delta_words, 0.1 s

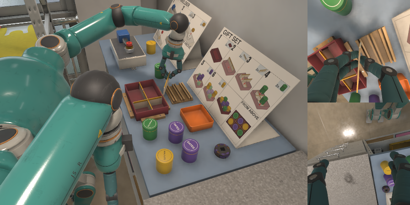R -84 445 265, 0 100 0, -14 0 99, 126, tips 0 -75 146, 12 74 147, -12 74 147. L 66 561 842, -12 99 2, 96 12 -24, 0, tips 0 9 145, 12 -5 146, -12 -6 146. Base. Camera 1517, 0 65 76, 100 0 0

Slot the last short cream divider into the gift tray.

R right 0 L left 12 near 4 cw 9t500481489i500517492m500516492 B500500500
